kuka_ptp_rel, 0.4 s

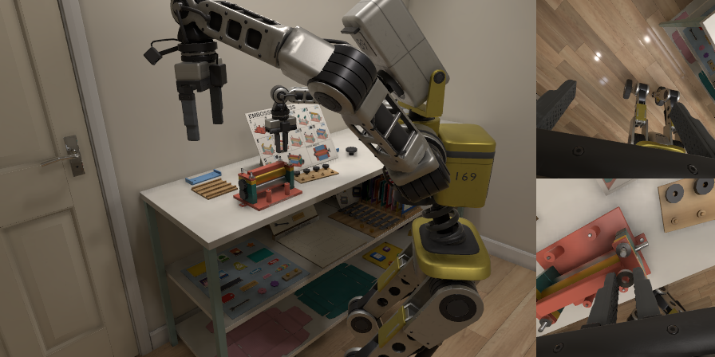R joints 97 63 -90 86 -87 96 73, 472 -383 166, 0 0 -100, -77 -64 0, 18. L joints -33 147 49 59 130 -111 16, 458 316 442, 0 0 -100, 0 -100 0, 110. Torso joints 371. Base. Camera 157 985 622, 24 -89 -38, -97 -25 -5

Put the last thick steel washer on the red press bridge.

R: PTP_REL {A1 -1.62, A2 -19.10, A3 0.62, A4 -16.73, A5 -0.40, A6 -0.79, A7 -6.93}
R: GRIP(9.4)
